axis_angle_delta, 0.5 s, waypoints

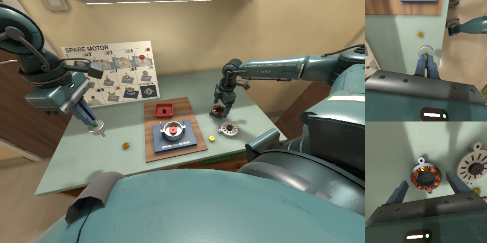R 403 -434 43, 0 -1 -100, -96 29 -1, 98. L 425 79 223, 0 0 -100, -87 49 0, 7. Base. Head -29 50. Camera 97 -38 483, 56 -32 -76, -49 -87 0

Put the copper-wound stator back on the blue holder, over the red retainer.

right position: 0.0 0.0 -2.1; rotation: 0.36 -0.77 -0.52 0.1
left position: 0.0 0.0 0.1; rotation: -0.49 -0.47 0.74 0.1; gripper: 0.0
head: 0.0 -0.1
